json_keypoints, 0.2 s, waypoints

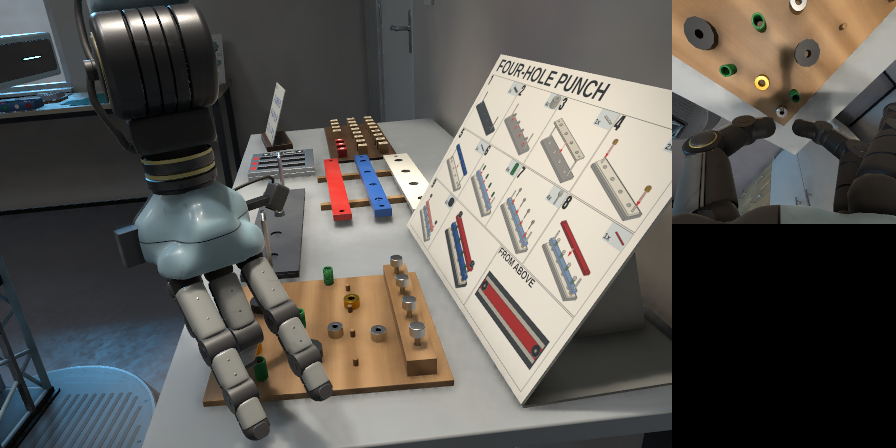R 615 -393 49, 4 -4 -100, 64 -76 6, 20, tips 0 -23 158, 30 125 157, 0 20 160, -30 125 157. Base. Camera 768 -801 360, -7 91 -40, 100 4 -8
{"arm": {"points": [611.1, -388.5, 168.6, 602.7, -378.2, 47.7, 628.2, -408.6, 49.9], "thumb": [0.0, -22.6, 157.6], "index": [30.3, 124.8, 156.8], "middle": [0.0, 20.5, 160.1], "ring": [-30.3, 124.8, 156.8]}, "base": [0.0, 0.0, 0.000]}

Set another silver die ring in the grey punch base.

{"arm": {"points": [611.5, -387.6, 162.4, 603.1, -377.3, 41.5, 628.6, -407.8, 43.7], "thumb": [0.0, -22.9, 157.7], "middle": [0.0, 19.8, 160.0], "ring": [-30.3, 124.8, 156.7]}}
